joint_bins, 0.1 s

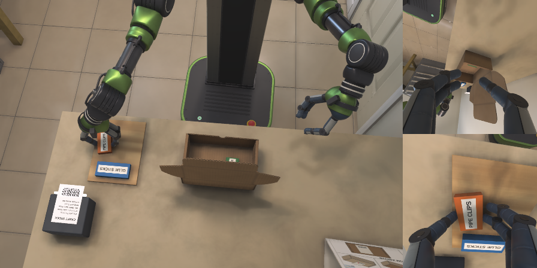R joints 14 9 79 -34 -65 -107, 552 -383 26, 14 4 -99, -25 97 1, 46, tips 0 -30 146, 12 38 147, -12 29 147. L joints 22 -9 121 32 -69 -167, 483 232 205, 22 -58 -79, 94 34 0, 32, tips 0 25 145, 12 -24 147, -12 -23 146. Torso joints 781. Base. Camera 947 14 1193, -37 -7 -93, -13 99 -2

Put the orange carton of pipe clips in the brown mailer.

128 128 128 128 128 128 59 128 132 127 128 125 128 128 124 127 128 128 128 128 128 128 65 128 128 128 128 128 128 128 128 128 128 128 128 128
